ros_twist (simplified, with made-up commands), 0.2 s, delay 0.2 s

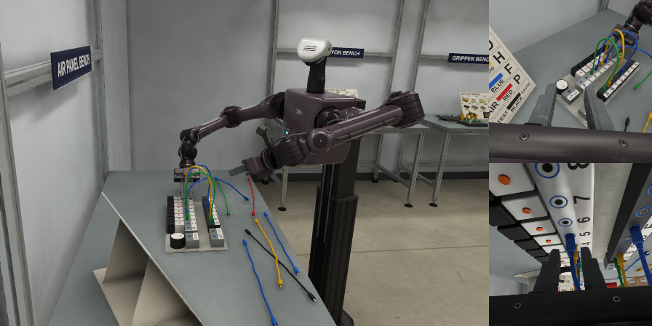R 538 -148 84, 19 65 -73, -96 28 1, 24. L 498 311 346, 44 -76 -47, -87 -50 1, 33. Base. Camera 947 1416 742, -37 -88 -30, -93 38 5

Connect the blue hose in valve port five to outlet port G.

right_twist: {linear: {x: -0.138, y: -0.113, z: 0.041}, angular: {x: -0.30, y: 0.34, z: -0.18}}
right_gripper: {position: 0.024}
left_twist: {linear: {x: -0.001, y: -0.002, z: 0.001}, angular: {x: 0.00, y: 0.00, z: 0.00}}
left_gripper: {position: 0.033}
cmd_vel: {linear: {x: 0.000, y: 0.000}, angular: {z: 0.00}}
